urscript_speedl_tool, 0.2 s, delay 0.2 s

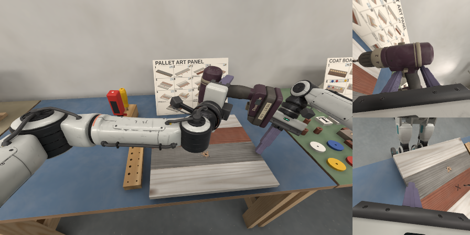R 333 464 348, -41 87 -29, -85 -24 48, 0. L 166 228 423, 49 7 87, 6 -100 5, 59. Base. Head 0 40. Camera 516, 0 64 77, 100 0 0

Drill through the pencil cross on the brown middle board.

speedl(in_tool([0.000, 0.000, 0.000, 0.00, 0.00, 0.00]), a=5) # right
rq_move(255) # right
speedl(in_tool([-0.004, 0.004, 0.010, -0.01, 0.00, -0.05]), a=5) # left
rq_move(156) # left
set_base([0.000, 0.000, 0.00])
set_head([0.00, 0.00])
